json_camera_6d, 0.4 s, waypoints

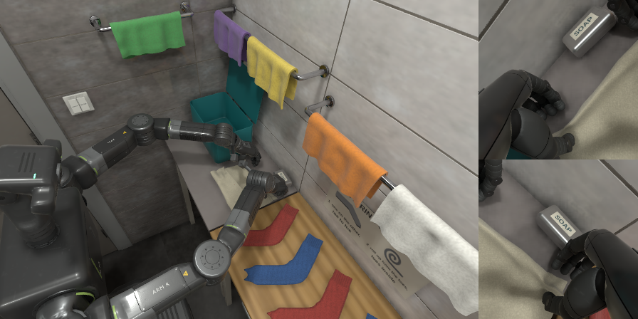R 121 133 1093, -7 62 78, 75 -48 45, 32, tips 15 24 124, 21 71 125, 4 72 125, -13 70 121, -28 73 109. L 42 23 1197, -1 65 76, -97 18 -17, 33, tips 15 -23 124, 21 -71 125, 4 -71 125, -13 -71 122, -28 -73 109. Base. Camera 1755, 0 -69 -73
{"right": {"position": [0.121, 0.133, 1.093], "rotation": [-0.657, -0.616, 0.435, 0.750, -0.481, 0.454], "gripper": 0.032, "thumb": [0.015, 0.024, 0.124], "index": [0.021, 0.071, 0.125], "middle": [0.004, 0.072, 0.125], "ring": [-0.013, 0.070, 0.121], "little": [-0.028, 0.073, 0.109]}, "left": {"position": [0.042, 0.023, 1.197], "rotation": [0.246, 0.742, -0.623, -0.969, 0.181, -0.167], "gripper": 0.033, "thumb": [0.015, -0.023, 0.124], "index": [0.021, -0.071, 0.125], "middle": [0.004, -0.071, 0.125], "ring": [-0.013, -0.071, 0.122], "little": [-0.028, -0.073, 0.109]}, "base": [0.000, 0.000, 0.000]}

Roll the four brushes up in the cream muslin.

{"right": {"position": [0.122, 0.141, 1.101], "rotation": [-0.658, -0.615, 0.435, 0.750, -0.481, 0.454], "gripper": 0.025, "thumb": [0.015, 0.023, 0.125], "index": [0.021, 0.071, 0.125], "middle": [0.004, 0.070, 0.125], "ring": [-0.013, 0.070, 0.121], "little": [-0.028, 0.073, 0.109]}, "left": {"position": [0.042, 0.030, 1.204], "rotation": [0.246, 0.743, -0.623, -0.969, 0.181, -0.167], "gripper": 0.029, "thumb": [0.015, -0.024, 0.124], "index": [0.021, -0.070, 0.126], "middle": [0.004, -0.070, 0.125], "ring": [-0.013, -0.071, 0.122], "little": [-0.028, -0.073, 0.109]}, "base": [0.000, 0.000, 0.000]}
